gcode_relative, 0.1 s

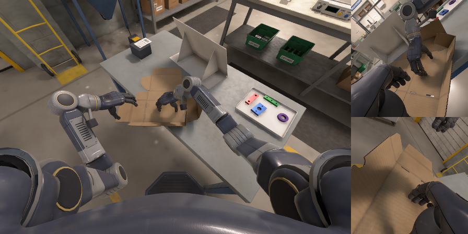R 509 45 816, 1 1 -100, 9 100 1, 79, tips 15 -1 124, 21 94 125, 5 92 125, -13 94 122, -27 91 108. L 424 229 938, 14 -16 -98, -63 75 -21, 83, tips 15 2 124, 21 -97 125, 4 -95 125, -12 -96 122, -28 -97 106. Base. Head 0 60. Camera 95 0 1454, 50 0 -87, 0 -100 0

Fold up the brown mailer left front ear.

T1 G91 G1 X0.0 Y0.0 Z0.0 A0.0 B0.0 C0.0 S75.5
T2 G91 G1 X0.0 Y0.0 Z0.0 A0.0 B0.0 C0.0 S72.0
T2 M100 (thumb) 0.0 3.2 -0.5
T2 M100 (index) -1.8 -2.8 -0.8
T2 M100 (middle) 0.5 17.8 -17.7
T2 M100 (ring) 1.0 23.4 -15.5
T2 M100 (little) 3.0 23.2 -3.9
